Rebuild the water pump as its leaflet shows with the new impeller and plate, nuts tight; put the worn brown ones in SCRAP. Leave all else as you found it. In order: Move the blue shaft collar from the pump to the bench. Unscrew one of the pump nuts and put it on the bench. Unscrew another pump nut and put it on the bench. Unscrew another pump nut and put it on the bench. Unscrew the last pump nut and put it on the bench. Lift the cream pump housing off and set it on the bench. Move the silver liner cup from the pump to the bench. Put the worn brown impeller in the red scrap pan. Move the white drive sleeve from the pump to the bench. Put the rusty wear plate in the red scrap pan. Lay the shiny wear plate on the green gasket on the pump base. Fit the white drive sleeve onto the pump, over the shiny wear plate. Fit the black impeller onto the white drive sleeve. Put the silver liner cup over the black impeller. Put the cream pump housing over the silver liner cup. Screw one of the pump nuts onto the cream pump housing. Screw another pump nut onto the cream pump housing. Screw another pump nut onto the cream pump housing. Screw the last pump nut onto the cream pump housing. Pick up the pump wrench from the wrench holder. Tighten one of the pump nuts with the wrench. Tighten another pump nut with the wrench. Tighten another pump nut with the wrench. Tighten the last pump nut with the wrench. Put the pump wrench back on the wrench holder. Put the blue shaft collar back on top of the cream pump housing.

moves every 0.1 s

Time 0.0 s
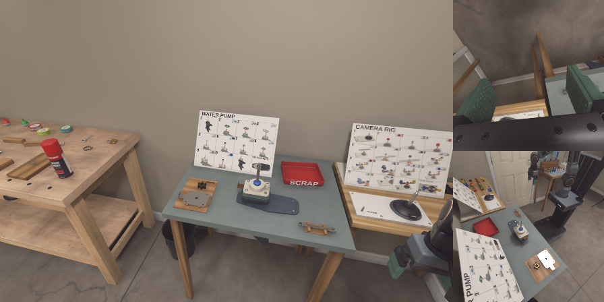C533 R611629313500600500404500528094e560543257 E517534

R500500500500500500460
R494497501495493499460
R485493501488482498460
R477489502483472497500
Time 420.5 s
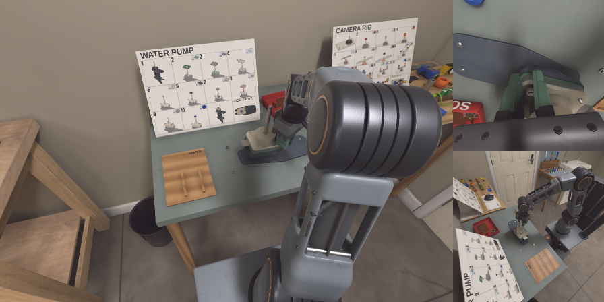C548 R547625369497600501435499424015e537539293 E486549

R503500507502439499500
R502501507502438499500
R500500507502442500500
R497500507502449499500
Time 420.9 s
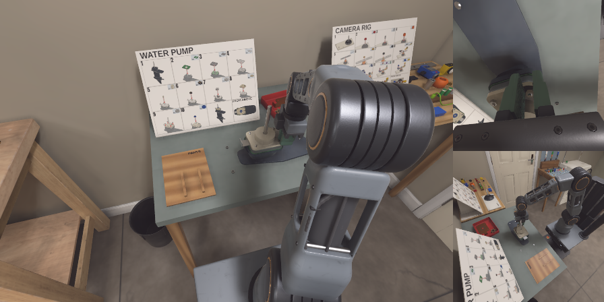C548 R548625372496600501516502401014e538540296 E486549

R497500505502464499485
R498500503501483500500
hold
R498500501500500500500
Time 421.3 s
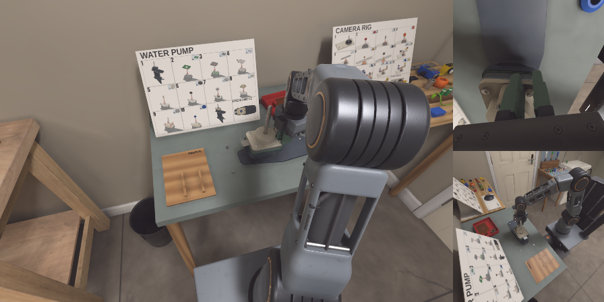C548 R547625373497600502547503412011e538540296 E486549

R499500500
hold
R500500498499514500500
R500500495499537501500
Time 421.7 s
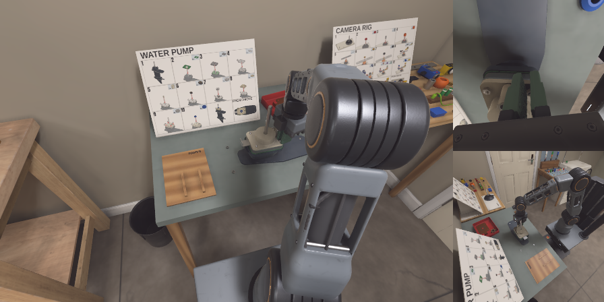C548 R547625373497600501542502409009e538540296 E486549

R500500493498555501500
R499500492498561501500
R497500493498562501500
R495500493498563502500
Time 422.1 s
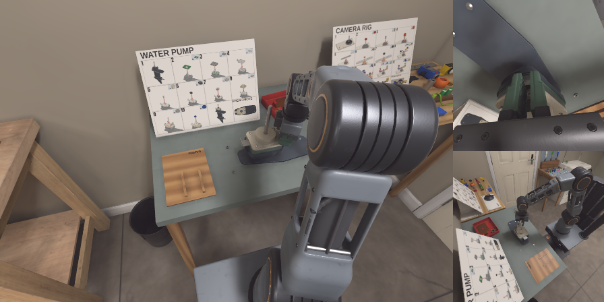C548 R548625370497600501461500408009e537539294 E486549

R494500495498562502500
R493499496498562502500
R493499498498558501500
R493499499498551501500
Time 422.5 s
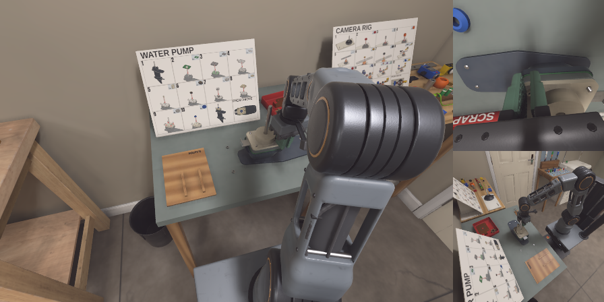C548 R545625367497600501405498470009e537539292 E486549

R495499501499537501510
R498499501500519501506
hold
hold
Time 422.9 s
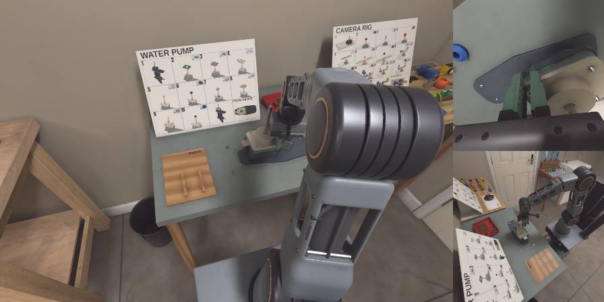C548 R544625367497600501400497503013e536539291 E486549

R500500501
hold
R501500501500487500500
R504500501501463500500
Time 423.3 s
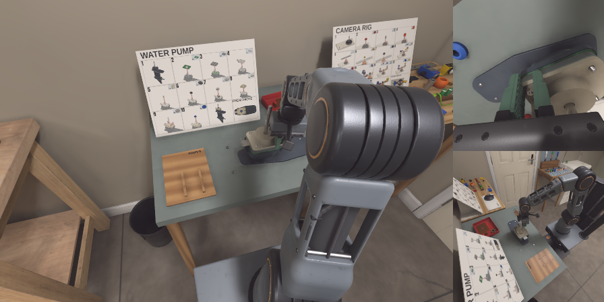C548 R544625368497600502400497496015e536539291 E486549

R506500502501446500500
R507500503502440499500
R506501505502439499500
R505500506502438499500
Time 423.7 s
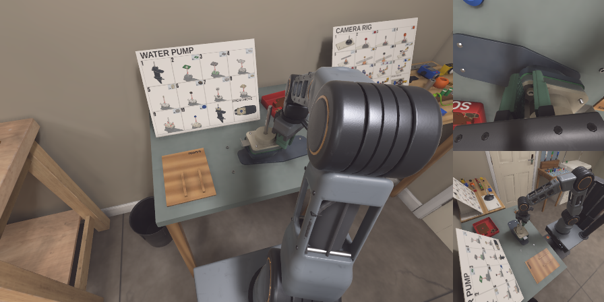C548 R547625369497600501435499424015e537539293 E486549

R503500507502438499500
R502500507502439499500
R500500507502443499500
R496500507502449499500
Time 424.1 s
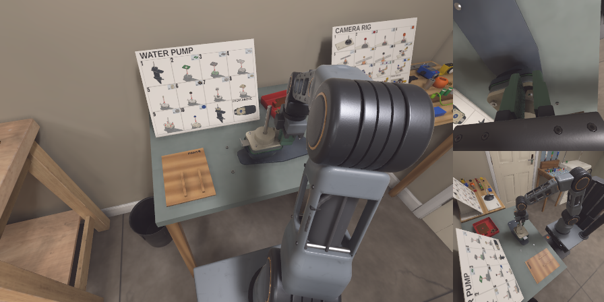C548 R548625372497600501516501401015e538540296 E486549

R497500505502463500485
R498500503501482500500
hold
hold
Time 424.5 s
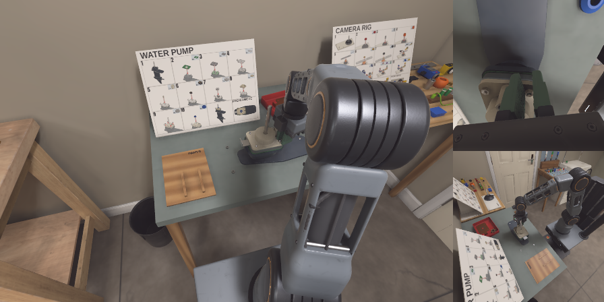C548 R548625373497600501548502412014e538540296 E486549

hold
hold
R500500498500514501500
R500500495499538501500
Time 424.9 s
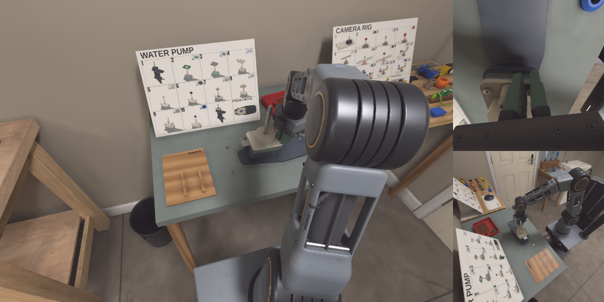C548 R548625373497600501542502409009e538540296 E486549

R500500493498555501500
R499500492498561501500
R497500493498562501500
R495500493498562502500
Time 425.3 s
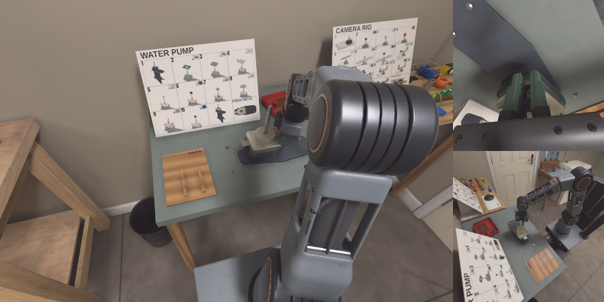C548 R548625370498600502461501408009e537539294 E486549

R494500495498562502500
R493499496498562502500
R493499498498559502500
R493499500498552502500
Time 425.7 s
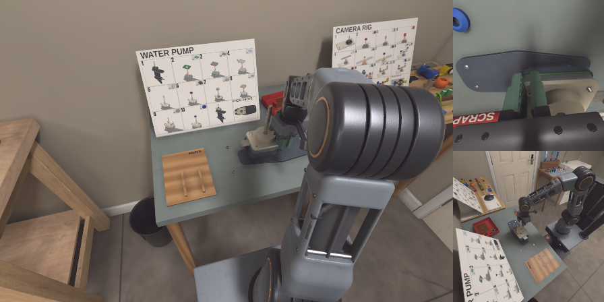C548 R545625367497600502405498470009e537539292 E486549

R495499501499537501510
R498499501500518501506
R499499501500505501500
R500500500
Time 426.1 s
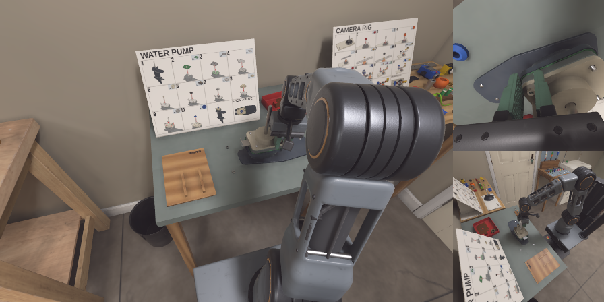C548 R544625367497600501400497503018e536539291 E486549

R500500501500487500500
R504500501501463499500
R506500502502445499500
R507500503502439499500
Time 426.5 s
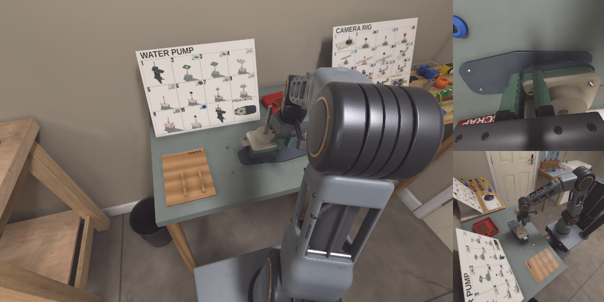C548 R545625368497600501409498459015e537539292 E486549

R506501505502439499500
R505500506502439499500
R503500507502438499500
R502500507502438499500
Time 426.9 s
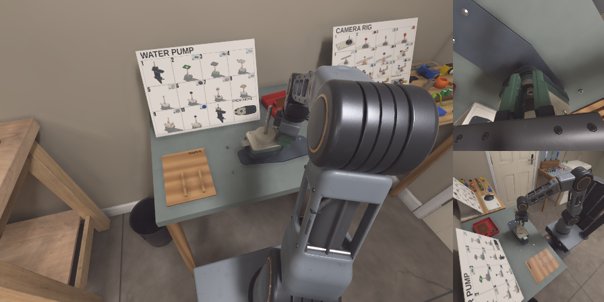C548 R548625370497600501474500403015e538540294 E486549

R500500507502442500500
R497500507502450500500
R497500505502464499485
R499500503501482499500
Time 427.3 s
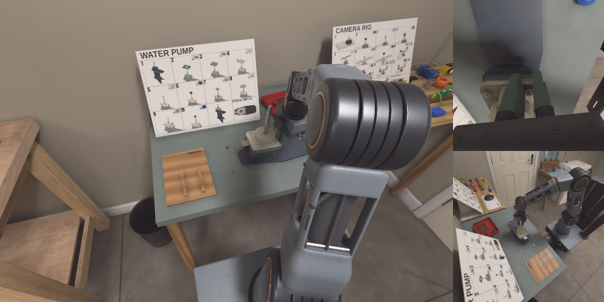C548 R547625372497600501543503410014e538540296 E486549

hold
hold
hold
hold
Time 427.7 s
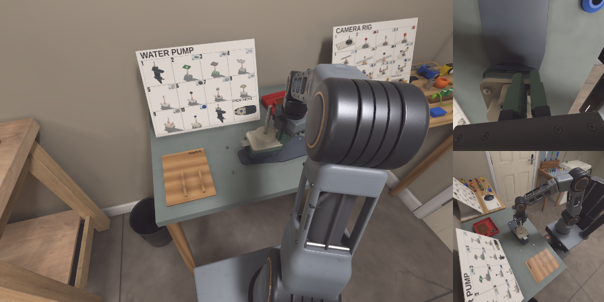C548 R547625373497600501548503412009e538540296 E486549

R500500498500513501500
R500500495499535501500
R500500495498539501500
R500500497499523500500
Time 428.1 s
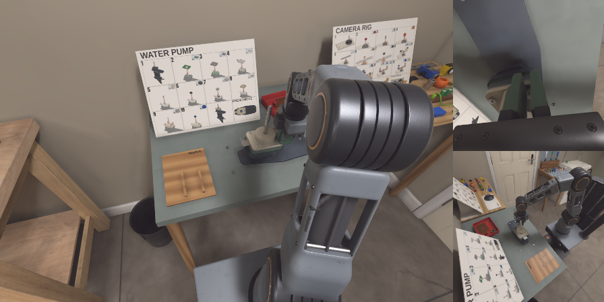C548 R548625371497600501510502401009e538540295 E486549

hold
hold
hold
R499500500500500501510
R499500500500500501509
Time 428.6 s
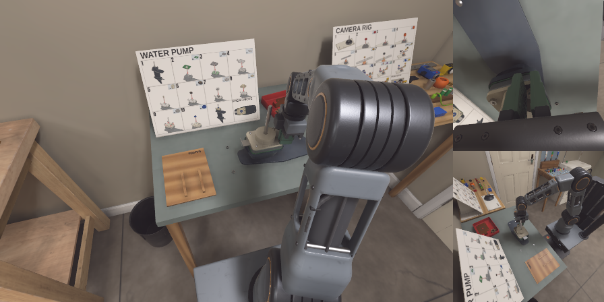C548 R548625371497600501508502400009e538540295 E486549

hold
hold
hold
hold
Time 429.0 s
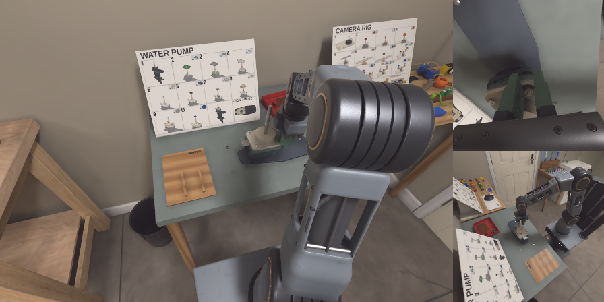C548 R548625371496600501508501400017e538540295 E486549

hold
hold
R500495502
R500490501500501499500
R502484499500503499500
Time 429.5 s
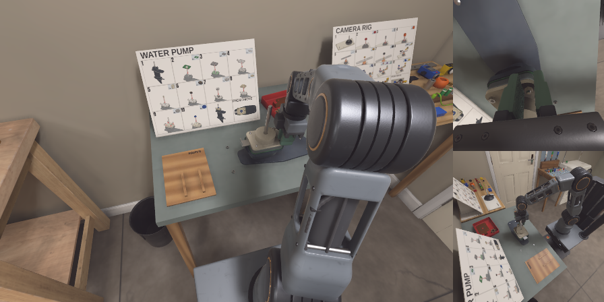C548 R548624371497600501508501400017e538540294 E486549

R502482496500507500509
R496485490500515500500
R487489485500523500500
R477493480499531500500
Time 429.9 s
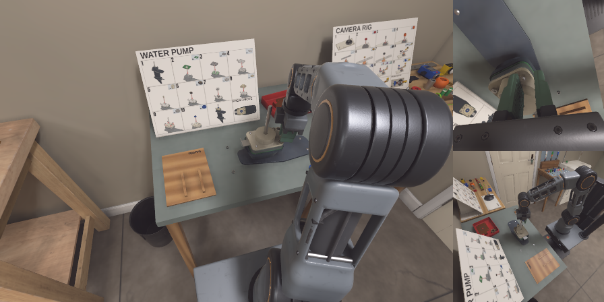C548 R546617367497600502488501401018e536538288 E486549

R472496478499537500500
R470499479499539500500
R469502481499540500500
R470506483499540500500
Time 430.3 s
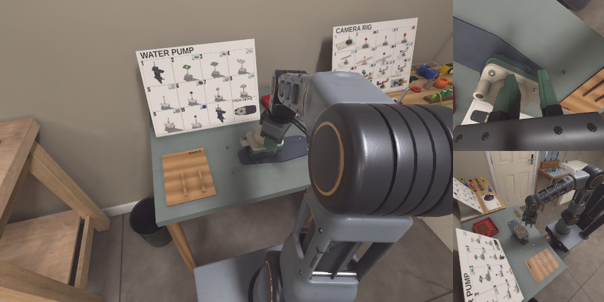C548 R534617358499600502437501422026e534536279 E486549

R470510485499540500500
R471514489499540500500
R471518492499540501500
R472522495499540501500
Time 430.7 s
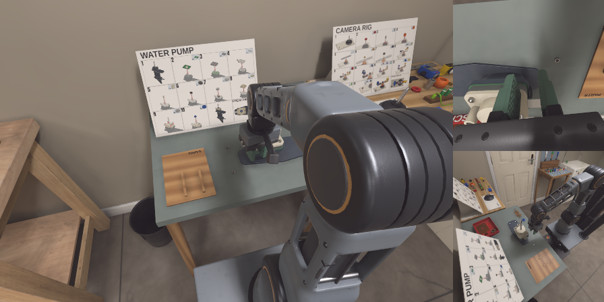C548 R521622353500600501405500469026e533536278 E486549

R472525496499540501500
R472527497499540500500
R473526498500539500500
R476523498500534501500
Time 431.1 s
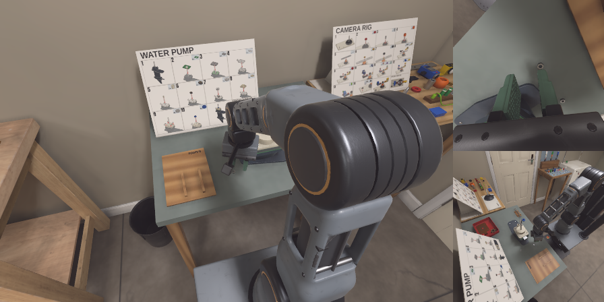C548 R510633352501600500403501526026e529537285 E486549

R481518498500528501500
R489510499500516501500
R496504500500506500500
hold
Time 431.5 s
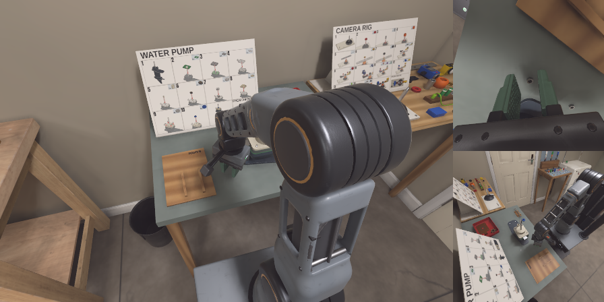C548 R504638352500600500413500550026e527538288 E486549

hold
R502508501500498500500
R503515502
R502518502500498500500
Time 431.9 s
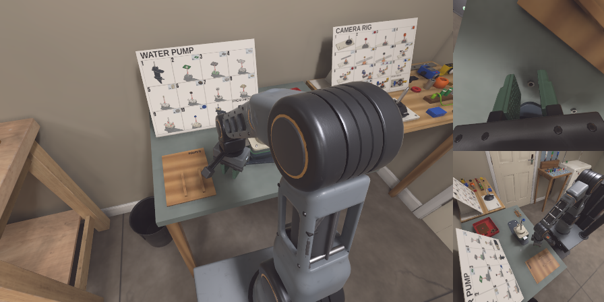C548 R505642352500600500413500549026e526539290 E486549

R501514501
R500508500
R500503500500500500474
hold
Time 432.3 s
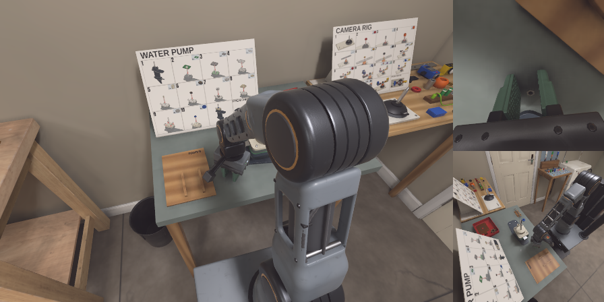C548 R505646352500600500412500548026e526539293 E486549

hold
hold
hold
hold
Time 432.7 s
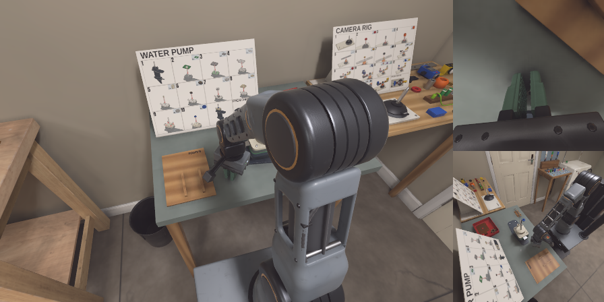C548 R505645352500600500412500548009e526540293 E486549

hold
hold
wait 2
R500494500
R501487500
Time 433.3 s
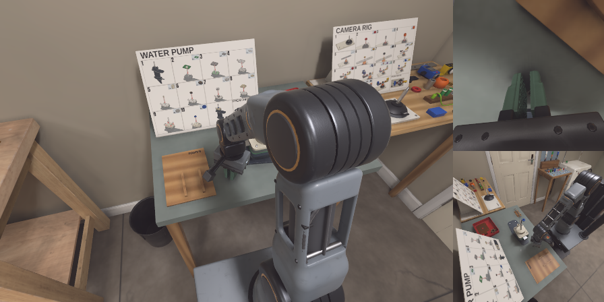C548 R505644352500600500412500548009e526539292 E486549

R504475502500495500500
R509466504500488500500
R517464507500478500500
R524468510500469500500
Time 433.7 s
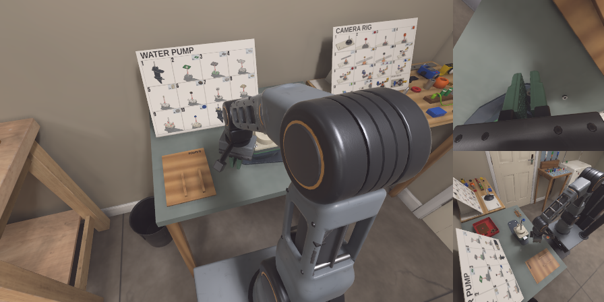C548 R510631354500600501404500526009e529537286 E486549

R528470512499464500500
R529472512500463500500
R527478511500467499500
R523487511500473499500
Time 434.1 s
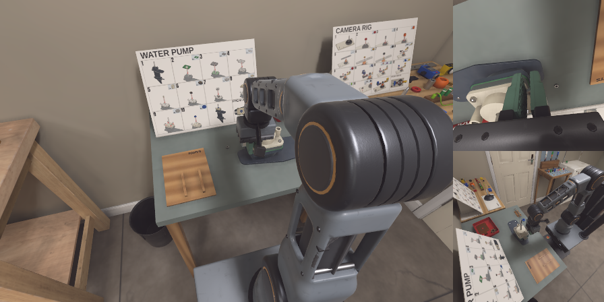C548 R522620359500600500403500477009e532537283 E486549

R517499511500482499500
R513509510500490500500
R507512506500496500500
R502511502
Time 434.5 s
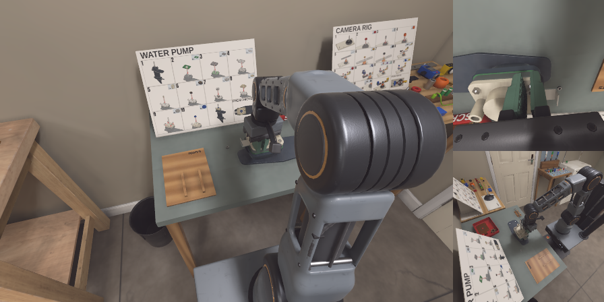C548 R526623362500600500406500465009e532537286 E486549

hold
R500502500
hold
hold
R497501500500524500500
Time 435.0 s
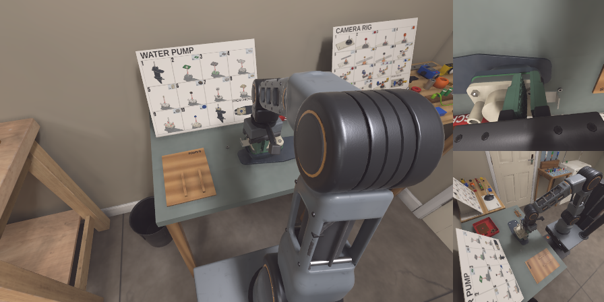C548 R526624362500600500406500465009e532537287 E486549

R494501500500549500500
R492501501500561500500
R492501502500562500500
R493501504500562501500
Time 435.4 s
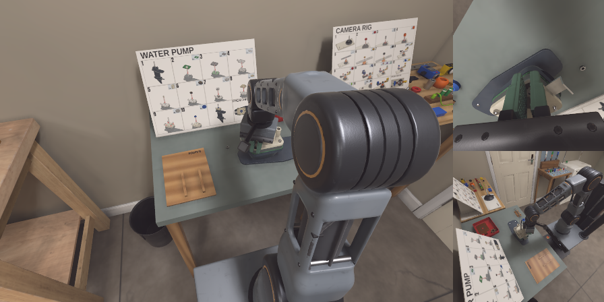C548 R523624362501600500409501540009e532538287 E486549

R494501505500562501500
R496501506500562500500
R497501507500561500500
R499501507500555500500
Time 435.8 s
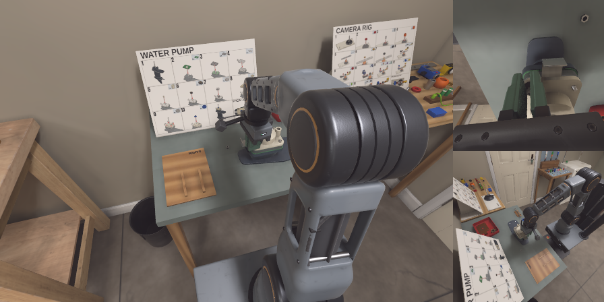C548 R521624365500600499473501596009e531538290 E486549

R500501506501545500500
R500501503501527500500
hold
R500501500500502500500
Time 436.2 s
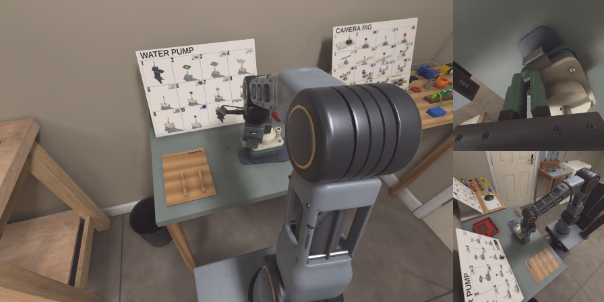C548 R521624366500600500515500599009e531538291 E486549

hold
hold
R500499500
R500497500
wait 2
R500498500
R500499500
hold
R500500500
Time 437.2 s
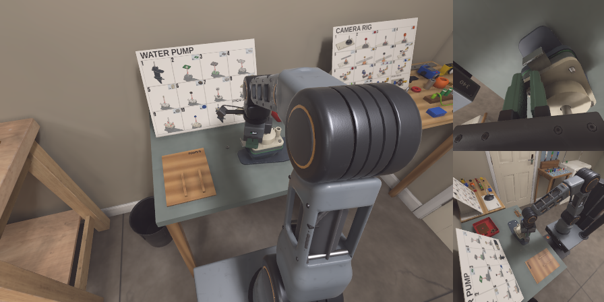C548 R521624366500600500516500599009e531538291 E486549

hold
hold
R500500500500500500510
R500500500500500500506
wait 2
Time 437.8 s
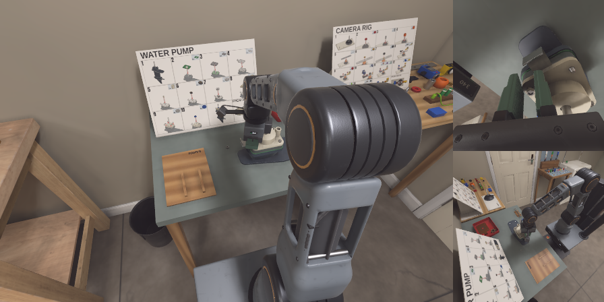C548 R521624366500600500516500599017e531538291 E486549

R501500498500487500500
R501500495500464500500
R501500493500446500500
R502500493500439500500
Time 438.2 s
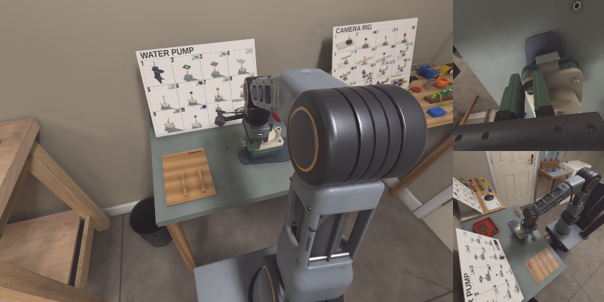C548 R521624365500600500472500596015e531538289 E486549

R504500494500438500500
R506500495500438500500
R506500496500439500500
R507500497500439500500
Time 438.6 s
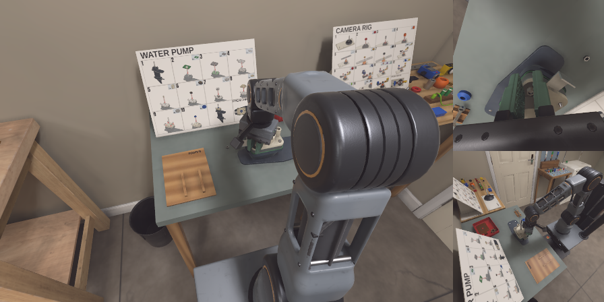C548 R523624362500600500408500538015e532537287 E486549

R507500499500442500500
R506500501500449500500
R504500501500464499485
R502500500500483499500
